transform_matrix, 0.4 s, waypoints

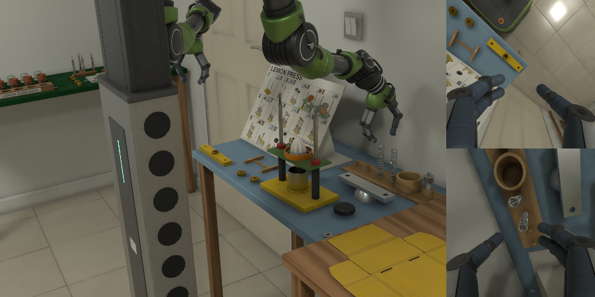R 595 -68 148, 10 -2 -100, -98 17 -10, 53, tips 0 -36 146, 12 34 146, -12 34 147. L 222 448 280, 0 0 -100, -62 78 0, 49, tips 0 33 145, 12 -32 146, -12 -32 146. Base. Camera -492 -1212 732, 41 84 -37, 89 -46 -7
right matrix: -0.169 -0.981 0.096 0.595 -0.986 0.168 -0.018 -0.068 0.002 -0.098 -0.995 0.148; gripper: 0.053; thumb: 0.000 -0.036 0.146; index: 0.012 0.034 0.146; middle: -0.012 0.034 0.147
left matrix: -0.785 -0.620 -0.002 0.222 -0.620 0.785 0.000 0.448 0.002 0.002 -1.000 0.280; gripper: 0.049; thumb: 0.000 0.033 0.145; index: 0.012 -0.032 0.146; middle: -0.012 -0.032 0.146
base: 0.000 0.000 0.000

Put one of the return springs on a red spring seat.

right matrix: -0.170 -0.981 0.095 0.596 -0.985 0.169 -0.020 -0.068 0.003 -0.097 -0.995 0.112; gripper: 0.038; thumb: 0.000 -0.026 0.146; index: 0.012 0.026 0.147; middle: -0.012 0.026 0.147
left matrix: -0.788 -0.616 -0.009 0.222 -0.616 0.788 -0.004 0.448 0.009 0.002 -1.000 0.280; gripper: 0.048; thumb: 0.000 0.033 0.146; index: 0.012 -0.033 0.147
